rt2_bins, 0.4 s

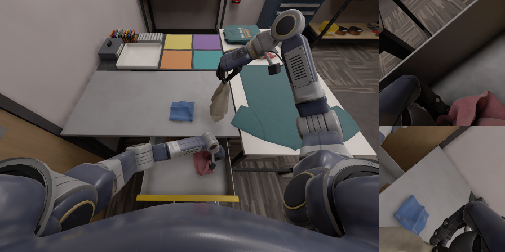R 539 -148 1063, 26 0 -97, 0 100 0, 0, tips 14 38 125, 25 49 125, 9 52 126, -10 43 56, -22 42 51. L 323 -142 651, 0 29 -96, 0 96 29, 0, tips 17 -34 125, 26 -47 125, 5 -47 125, -10 -43 56, -22 -42 51. Base. Head 0 60. Camera 100 -1 1436, 50 0 -87, 0 -100 0

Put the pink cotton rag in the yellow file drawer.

0 128 128 128 128 128 128 255 128 128 128 128 128 128 128 128 128 128 128 128 128 128 128 128 123 127 111 128 128 201 125 156 137 131 104 133 129 105 134 128 129 133 128 130 134 128 128 128 128 128
